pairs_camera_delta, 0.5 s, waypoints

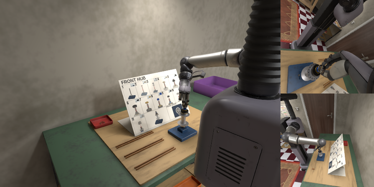R 220 48 861, 1 93 38, -29 36 -89, 9, tips 12 27 104, 20 48 105, 5 50 105, -8 34 51. Base. Camera 549, -1 -93 -37

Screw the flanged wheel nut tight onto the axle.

position x=+0 y=+1 z=+0 rotation rx=+0.4 ry=+63.6 rz=+25.4 grip=-9 thumb thumb_x=+2 thumb_y=+12 thumb_z=-3 index index_x=-1 index_y=-5 index_z=-1 middle middle_x=+0 middle_y=-8 middle_z=-3 ring ring_x=+0 ring_y=+1 ring_z=-3 | base forward=+0 left=+0 turn_left=+0.0
